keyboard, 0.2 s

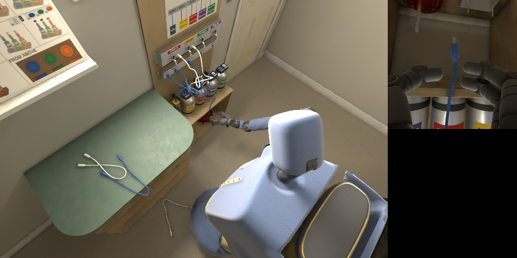R 249 1488 947, -68 48 56, -63 1 -77, 30, tips 0 -27 158, 15 26 160, -15 25 160. Base. Camera 1950, 4 88 48, 100 -5 0

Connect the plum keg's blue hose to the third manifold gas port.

> d13 r13 s10
